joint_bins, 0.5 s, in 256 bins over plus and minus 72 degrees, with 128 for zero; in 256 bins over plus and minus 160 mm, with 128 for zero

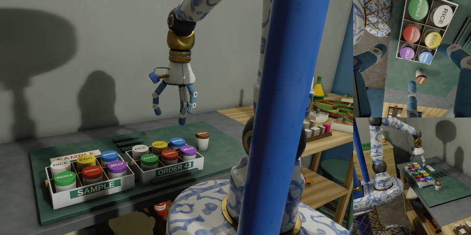R joints -2 -1 0 122 0 57 18, 390 15 199, 1 0 -100, 96 -26 1, 94, tips 0 -55 147, 48 28 147, -48 28 147. Torso joints 513. Base. Camera -250 398 453, 81 -48 -34, -50 -87 4

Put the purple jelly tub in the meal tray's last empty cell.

125 128 131 124 128 132 134 170 128 128 128 128 128 128 128 128 128 128 128 128 128
